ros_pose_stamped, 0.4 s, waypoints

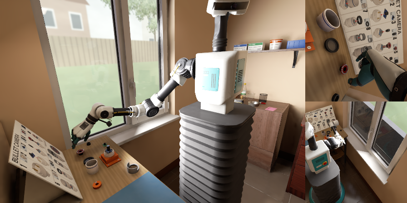R 571 -505 77, 20 -45 -87, 91 41 0, 44, tips 15 6 125, 15 86 125, 7 44 74, -10 40 66, -21 39 60. Base. Camera 742 326 520, -64 -72 -28, -74 68 -5
pose: {position: {x: 0.5713, y: -0.5055, z: 0.0771}, orientation: {x: 0.525, y: 0.813, z: -0.138, w: 0.211}}
gripper: {position: 0.0437}
thumb: {thumb_x: 0.0147, thumb_y: 0.0062, thumb_z: 0.1248}
index: {index_x: 0.0150, index_y: 0.0864, index_z: 0.1252}
middle: {middle_x: 0.0067, middle_y: 0.0435, middle_z: 0.0740}
ring: {ring_x: -0.0098, ring_y: 0.0401, ring_z: 0.0662}
little: {little_x: -0.0214, little_y: 0.0392, little_z: 0.0598}
base: {forward: 0.0000, left: 0.0000, turn_left: 0.000}

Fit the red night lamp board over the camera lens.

pose: {position: {x: 0.5750, y: -0.5148, z: 0.0265}, orientation: {x: 0.526, y: 0.813, z: -0.135, w: 0.208}}
thumb: {thumb_x: 0.0147, thumb_y: 0.0063, thumb_z: 0.1248}
index: {index_x: 0.0151, index_y: 0.0866, index_z: 0.1252}
middle: {middle_x: 0.0066, middle_y: 0.0438, middle_z: 0.0733}
ring: {ring_x: -0.0099, ring_y: 0.0400, ring_z: 0.0657}
little: {little_x: -0.0214, little_y: 0.0386, little_z: 0.0597}
base: {forward: -0.0001, left: -0.0001, turn_left: 0.000}
